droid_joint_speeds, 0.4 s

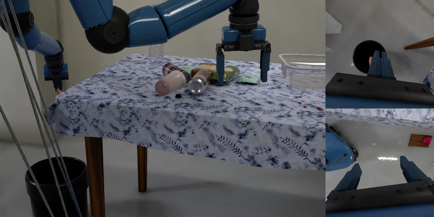R joints 10 15 99 3 -109 111, 531 -286 907, 10 3 -99, 86 -50 7, 94. L joints 58 -2 72 -12 -41 -156, 277 587 674, 14 49 -86, 96 -27 1, 5. Torso joints 711. Camera -62 -963 1145, 45 82 -34, 88 -48 1

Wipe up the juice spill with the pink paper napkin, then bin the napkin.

[0.00, 0.00, 0.00, 0.00, 0.00, 0.00, 0.00, 0.23, 0.35, -1.12, -0.07, 0.67, 0.00, 0.98, 0.000]
